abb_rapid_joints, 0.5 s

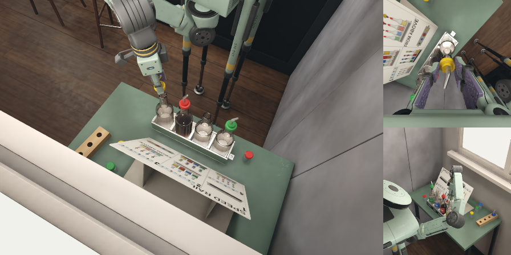R joints 50 120 -62 94 -47 109 108, 617 77 293, -9 10 -99, -73 -68 0, 33. Torso joints 574. Base. Camera 932 362 847, -40 -20 -90, -54 84 5
MoveAbsJ [50.0,120.4,-62.5,94.2,-47.0,109.0,108.4], vmax, fine, tool0;
g_MoveTo 33.4;
Set_torso [573.6];
Set_base [0.0,0.0,0.0];

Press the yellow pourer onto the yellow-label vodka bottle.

MoveAbsJ [50.5,119.9,-62.4,96.1,-46.9,107.6,111.6], vmax, fine, tool0;
g_MoveTo 1.4;
Set_base [-0.1,-0.1,0.0];
